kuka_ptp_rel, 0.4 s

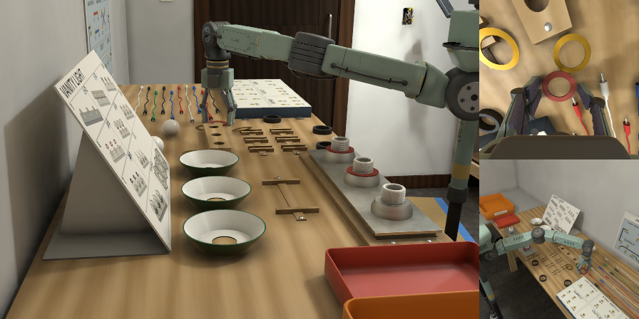R joints 23 102 99 48 75 92 49, 692 -494 866, 0 0 -100, 87 -49 0, 67. Torso joints 603. Base. Camera 1029 1040 1253, -24 -92 -31, -97 25 1

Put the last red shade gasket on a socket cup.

PTP_REL {A1 -0.17, A2 -0.04, A3 -0.02, A4 0.31, A5 0.06, A6 -0.29, A7 -0.13}
GRIP(57.1)
